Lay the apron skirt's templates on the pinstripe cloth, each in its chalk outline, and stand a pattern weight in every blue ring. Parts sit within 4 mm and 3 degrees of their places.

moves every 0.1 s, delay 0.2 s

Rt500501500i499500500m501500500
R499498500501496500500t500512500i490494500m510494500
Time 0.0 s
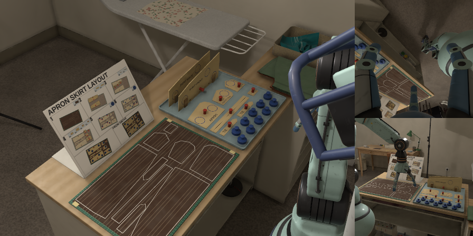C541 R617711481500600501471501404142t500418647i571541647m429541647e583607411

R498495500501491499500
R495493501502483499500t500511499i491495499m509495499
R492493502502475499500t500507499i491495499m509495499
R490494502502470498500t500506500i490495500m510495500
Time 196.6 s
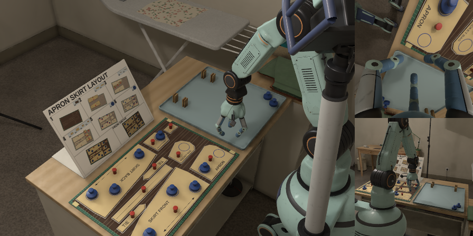C541 R552753520499600499424500565050t500467647i529516646m472517647e582617482

R538500545501523499500
R539501546501523499500
R539501546501523499500
R539502545500523499500
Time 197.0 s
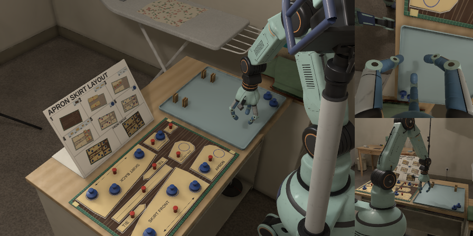C541 R569753539499600499450500587050t500467647i529516646m472517647e587619491

R539503545500522499500
R538504545501521499500
R537505544501519499500
R537506543501516499500
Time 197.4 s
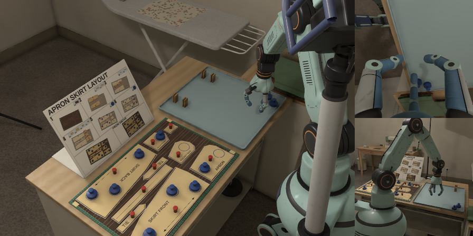C541 R587754559499600499482501598050t500467647i529516646m472517647e593623502

R534507540501513499500
R530509536501511499500
R526510530501508499500
R521511524501505499500
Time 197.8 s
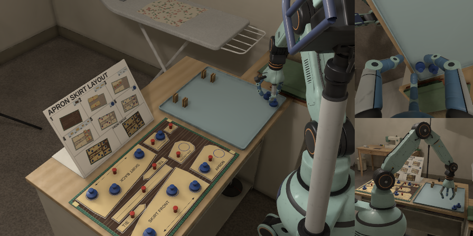C541 R601756575499600499503501600050t500467647i529516646m472517647e600631514

R516512518501503500500
R510512513501502500500
R505509507
R502507503
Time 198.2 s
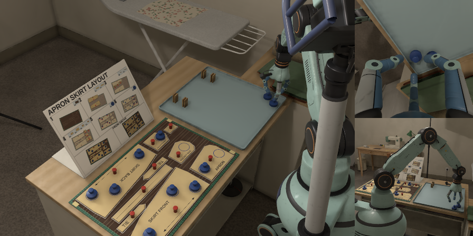C541 R610761586500600499512501599050t500467647i529516646m472517647e605639522

R501503501
hold
hold
hold
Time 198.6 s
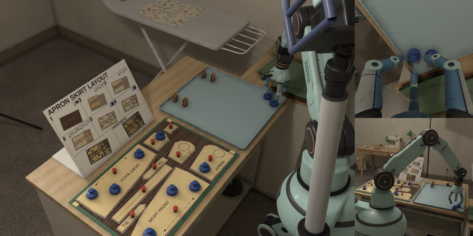C541 R612764588500600500513500599050t500467647i529516646m472517647e606641525

hold
R500505500t500505500i496498500m504497500
R500511500
R500515500t500505500
R500515500t500505500i496498500m504498500
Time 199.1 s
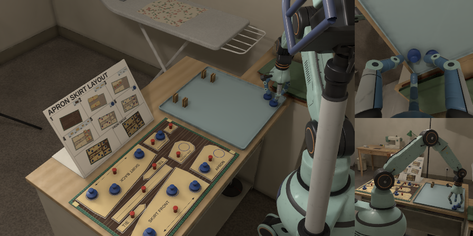C541 R612765588500600500513500599047t500469647i527516646m473516647e606641525

R500513500t500505500i496498500m504498500
R500510500t500505500i496498500m504498500
R500506500t500505500i496498500m504498500
R500502500t500505500i496498500m504498500
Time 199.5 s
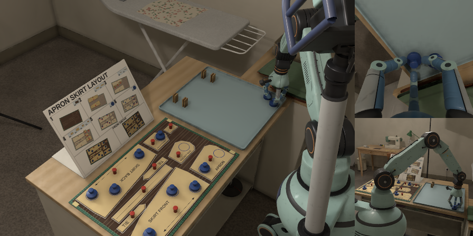C541 R612771588500600500513500599036t500475647i523513646m478513647e606645527

R500501500t500505500i496498500m504498500
Rt500505500i496498500m504497500
Rt500505500i496498500m504497500
Rt500505500i496498500m504497500
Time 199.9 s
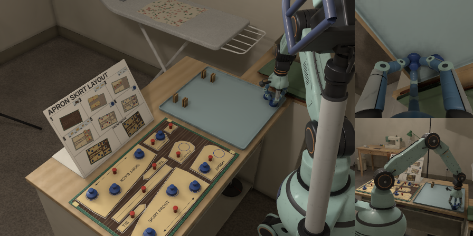C541 R612772588500600500513500599025t500481647i518511646m482511647e606646528

Rt500505500i496497500m504498500
Rt500500499i496497500m505498500
Rt500499500i496497500m505498500
Rt500504498i497498498m503498498
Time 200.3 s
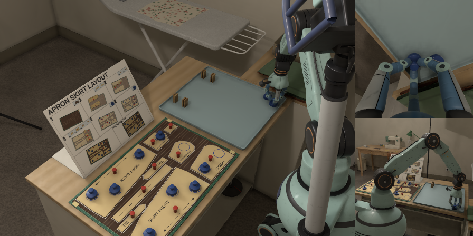C541 R612772588500600500513500599016t500486647i515509646m486508647e606646528

R500498500t500511496i490494494m511494494
R500495499t500517492i483490489m517490488
R500490500t500517491i480489487m520488486
R499485499
R497478497500499500500t500515492m519489487
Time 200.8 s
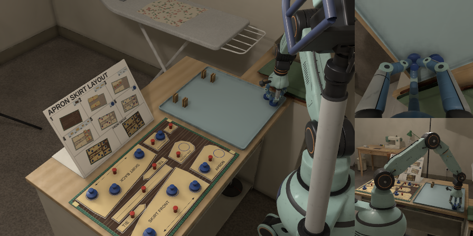C541 R612772588500600500513500599012t500487646i513507646m488507647e606645528

R490476489500497500500
R480479478500494500500
R471484468500491500500
R465488462500488500500
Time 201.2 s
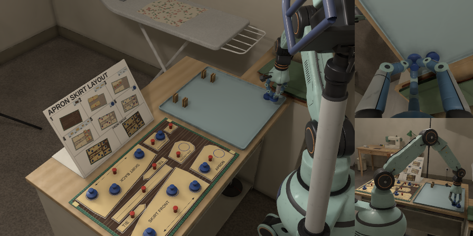C541 R611764587500600500511500599011t500488646i513507646m488507646e604639523

R462491458499485500500
R461493456499482500500
R461495457499480500500
R460496456499479500500
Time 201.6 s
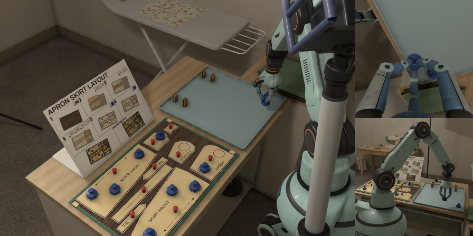C541 R595757570500600501493499600011t500488646i513507646m488507646e597629511

R460497456499479501500
R461498456499479501500
R460499456499478500500
R460500456499479500500
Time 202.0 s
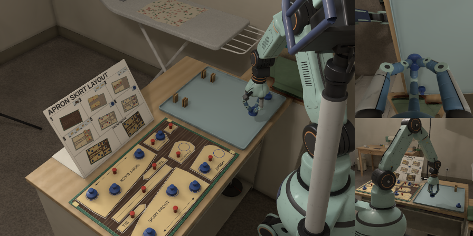C541 R578756551500600501463499593011t500488646i513507646m488507646e590623500

R461502457499481501500i480490488m519490488
R461503458499482501500
R463505460499485500500
R466506464499488500500
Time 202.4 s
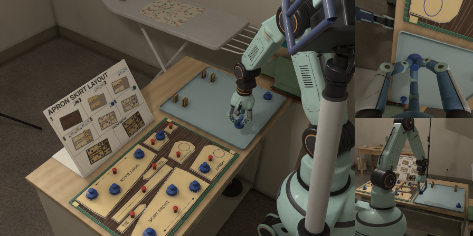C541 R560756531500600501436500577011t500488646i513507646m488507646e583620490

R470509468499491501500
R476511474499494501500
R482514482
R489516490500499501500
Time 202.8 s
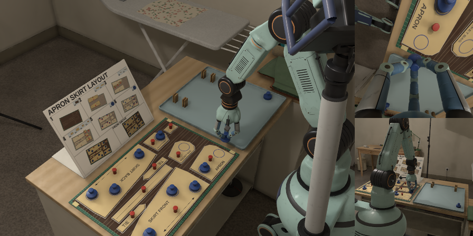C541 R547758516501600500423500564011t500488646i512508646m489508646e576620484

R495515496
R499510499
R500505500
Rt500515492i480491488m519490488
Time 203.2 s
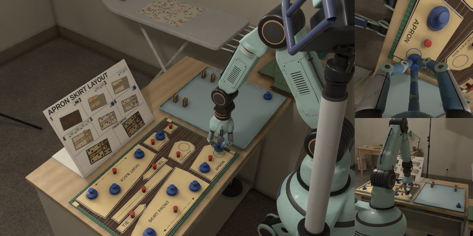C541 R540765509500600500420500561011t500488646i512508646m489508646e570624486

hold
hold
hold
hold
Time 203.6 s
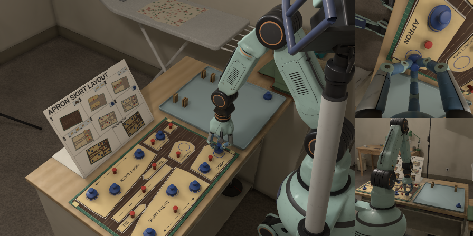C541 R540767509500600500421500561011t500489646i512508646m488508646e569625486

R501504499
R501508499
R501509500
R501507500
R501505500
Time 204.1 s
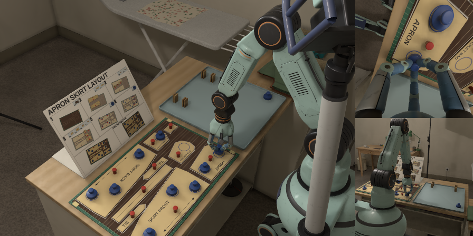C541 R540769509500600500421500561011t500489646i512508646m488508646e568626487

R500503500
Ri480491488m519491489
hold
hold
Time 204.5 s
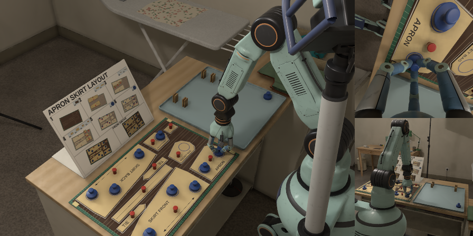C541 R541771509500600500421500561011t500489646i512508646m488508646e566628489

R500501500t500508496i489495495m510495495
Rt500499500i500499500m500499500
Rt500498500i502501500m498501500
R500500500t500496500i503502500m497502500
R500499500t500488500i509505500m491505500
R500496500t500479500i517510500m483509500
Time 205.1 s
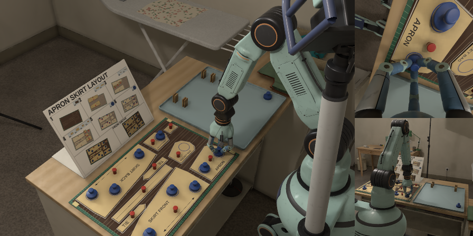C541 R540771509500600500421500561015t500487646i514509646m487509647e566628489

R500492500t500483500i513507500m486507500
R501488500i508504500m491504500
R502481502t500498500
R505475506500502500500
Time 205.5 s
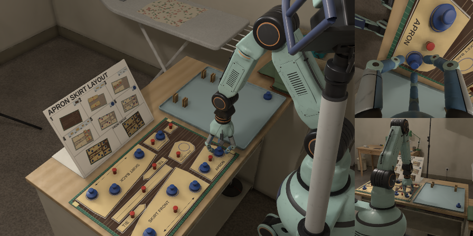C541 R541769509500600500421500561048t500468646i528517646m473516647e568626488

R513476517500504500500
R522482530499507500500
R529487540499511499500
R533490546500513499500
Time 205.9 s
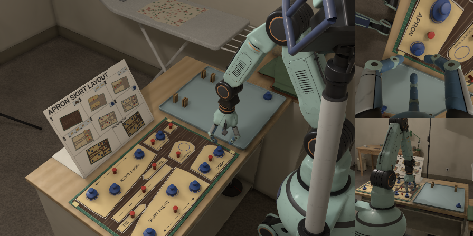C541 R545759515499600500423499564050t500467646i528517646m471516647e575621484

R535493548501516499500
R536496548501518499500
R536497550500519499500
R536498550500520500500
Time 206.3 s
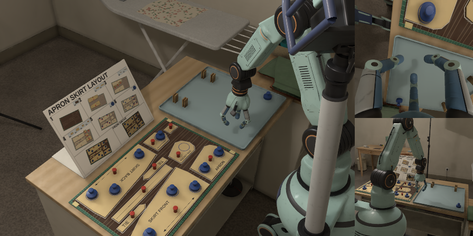C541 R559755535500600500439500579050t500467646i528517646m471516647e583620490

R535500549501521499500
R535501550501521499500
R535501550501521499500
R536502550501520499500
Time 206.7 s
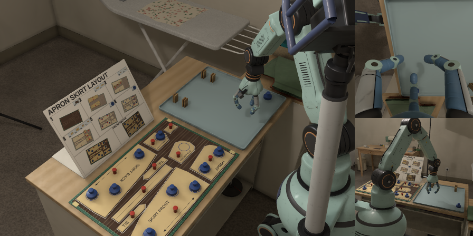C541 R575754556499600499466501594050t500467646i528517646m471516647e588624501

R535504549501518499500
R534505547501517499500
R531506544501514499500
R528507540501511500500
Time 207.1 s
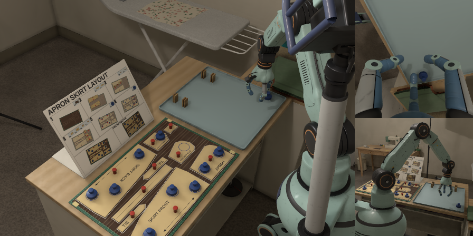C541 R591755578500600499494501600050t500467646i528517646m471516647e595632513

R524509534501508500500
R520510528501506499500
R516511522
R511512515501501500500
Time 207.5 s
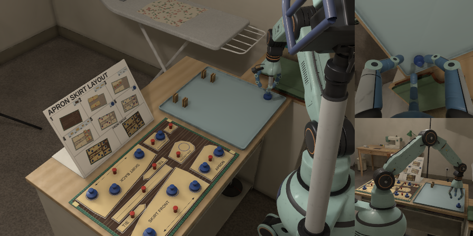C541 R603758595500600499510501599050t500467646i528517646m471516647e601642524

R506510508
R502507503
R500503501
hold
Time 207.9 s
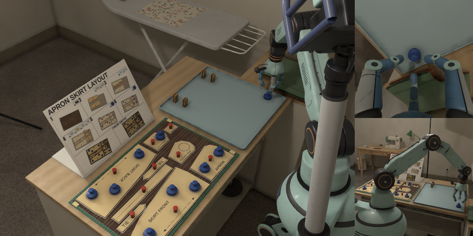C541 R607763600500600500512500599050t500467646i528517646m471516647e604649530

hold
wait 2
R500506500t500504500i496497500m504498500
R500512500
R500515500t500504500m504498500
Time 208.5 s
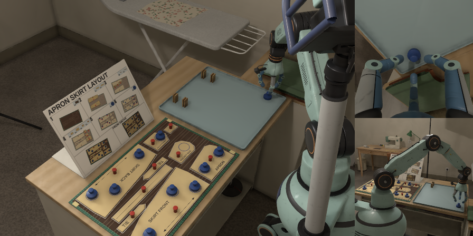C541 R607764601500600500512500599050t500467646i528517646m471516647e604649530

R500515500t500504500i496498500m504498500
R500513500t500504500i496498500m504498500
R500510500t500504500i496498500m504498500
R500506500t500504500i496498500m504497500
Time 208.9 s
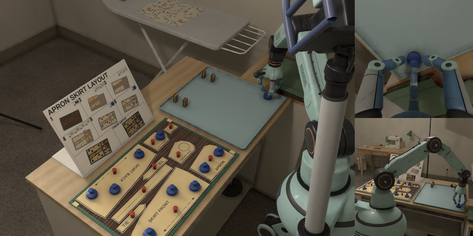C541 R607770601500600500512500599039t500473646i524514646m476514647e604652532

R500504500t500504500i496498500m504497500
Rt500504500i496498500m504497500
Rt500504500i496498500m504498500
Rt500504500i496497500m504498500
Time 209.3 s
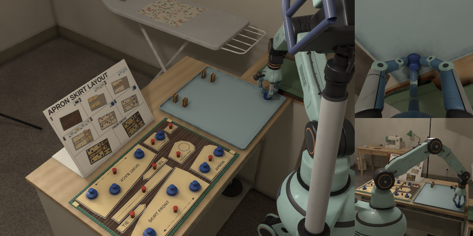C541 R607773601500600500512500599029t500478646i519511646m480511647e604654533

Rt500504500i496497500m504498500
Rt500504500i496497500m504498500
Rt500504500i496498500m505498500
Rt500504500i496498500m505498500
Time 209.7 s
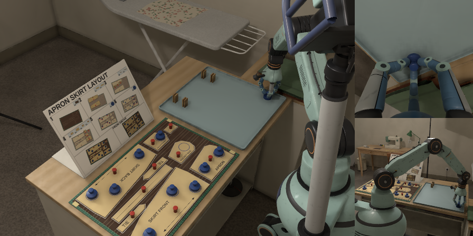C541 R607773601500600500512500599019t500482646i515509647m485509647e604654533

Rt500502500i495497500m505497500
R500500500i498499499m502498499
R500498500t500507496i490494494m510494494
R500494500t500513493i483490489m517490489
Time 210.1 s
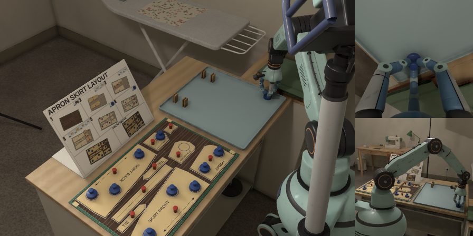C541 R607772601500600500512500599014t500484647i513507648m488507648e604654533

R500489500t500516491i480488486m520488486
R498483498i480489487
R495477496m519489487
R486476489500497500500
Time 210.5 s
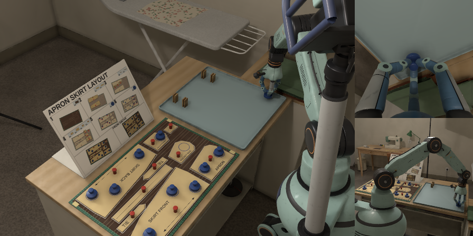C541 R607770601500600500512500599011t500486646i512506646m489506646e604653532

R475478480500495500500
R465484472499493500500
R459488467499490500500
R455490464500488500500
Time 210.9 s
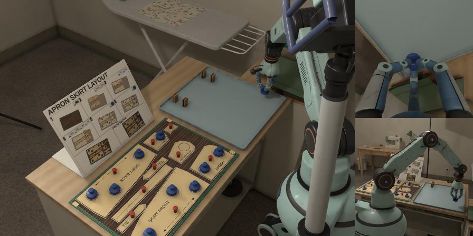C541 R599760594500600501507499600011t500486646i512507646m489506646e601644526

R455492463500487500500
R455494463499485500500
R455495463499484500500
R454496463499483500500
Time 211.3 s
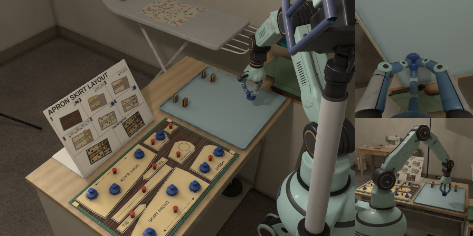C541 R580756578500600501488499599011t500486646i512506646m489506646e592635516

R454497463499483501500
R455498463499483501500
R454498463500482501500
R455499464500483500500
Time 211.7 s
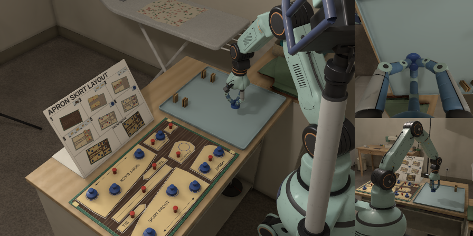C541 R559755562500600500463500593011t500486646i512506646m489506646e583630506

R455500463499483500500
R455501464499484501500
R454502464499485501500
R455503464499487500500
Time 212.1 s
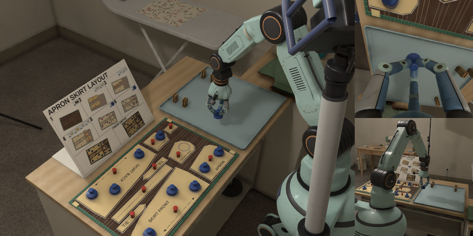C541 R539754545500600500440500580011t500486646i512506646m489506646e575628498

R456504465499488500500
R459507467500490501500
R462508471500492501500
R468511475499494501500
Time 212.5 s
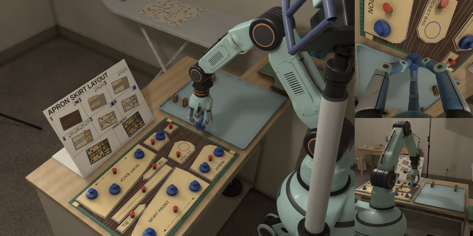C541 R519756530501600500426501567011t500486646i512506646m489506646e566629492

R475513480499496501500
R484515487
R492516494
R497513498500500500500
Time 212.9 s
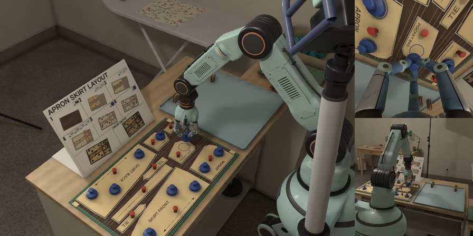C541 R507761520500600500421500561011t500486646i512506646m489506646e558634488

R499508500i482488487m519488487
R500504500
hold
hold
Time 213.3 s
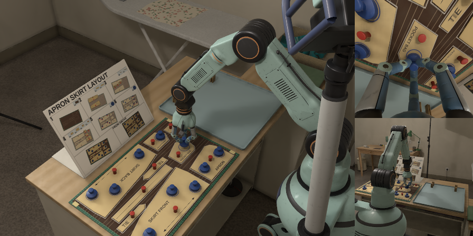C541 R505767518500600500420500561011t500486646i512506646m489506646e554638489

hold
R500500500
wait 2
R500504500
R500508500
R500509501
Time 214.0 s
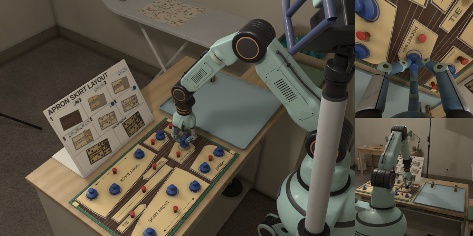C541 R505767518500600500421500561011t500486646i512506646m489506646e554638489

R500508501
R500505500
R500502500
hold
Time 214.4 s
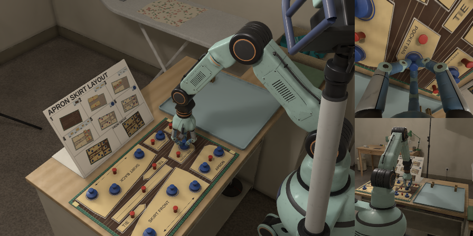C541 R505771518500600500421500561011t500486646i512506646m489506646e552640491

hold
R500502500t500508497i490494495m510494495
Rt500501500i499500500m501500500
Rt500498500i502501500m498501500
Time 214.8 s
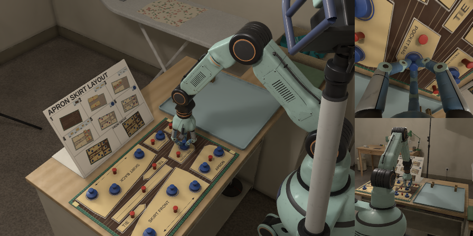C541 R505771518500600500421500561011t500486646i512506646m489506646e552640491

R499500500t500496499i504502500m496502500
R499499500t500490500i510506500m489506500
R500497500t500478500i519512500m480512500
R500494500t500482500i516510500m483510500
